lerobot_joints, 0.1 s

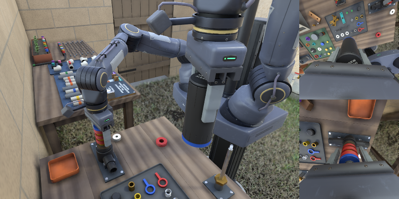R joints -2 72 47 56 -63 82 -145, 598 -5 109, 0 0 -100, 20 -98 0, 62. L joints -40 22 -54 72 -2 90 146, 469 293 371, 0 0 -100, -38 -93 0, 57. Torso joints 574. Base. Camera 694 496 556, -42 -74 -52, -87 49 0
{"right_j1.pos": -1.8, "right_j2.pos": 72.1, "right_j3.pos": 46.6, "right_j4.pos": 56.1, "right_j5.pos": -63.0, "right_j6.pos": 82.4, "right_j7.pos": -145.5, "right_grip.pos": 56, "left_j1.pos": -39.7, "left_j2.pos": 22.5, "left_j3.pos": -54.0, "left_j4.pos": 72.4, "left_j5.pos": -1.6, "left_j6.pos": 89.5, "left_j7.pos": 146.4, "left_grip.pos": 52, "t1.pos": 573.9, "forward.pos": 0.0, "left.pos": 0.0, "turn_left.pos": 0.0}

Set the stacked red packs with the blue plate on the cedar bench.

{"right_j1.pos": -1.8, "right_j2.pos": 72.1, "right_j3.pos": 46.6, "right_j4.pos": 56.1, "right_j5.pos": -63.0, "right_j6.pos": 82.4, "right_j7.pos": -145.5, "right_grip.pos": 34, "left_j1.pos": -39.7, "left_j2.pos": 22.5, "left_j3.pos": -54.0, "left_j4.pos": 72.4, "left_j5.pos": -1.6, "left_j6.pos": 89.6, "left_j7.pos": 146.4, "left_grip.pos": 43, "t1.pos": 573.9, "forward.pos": -0.2, "left.pos": -0.2, "turn_left.pos": 0.0}
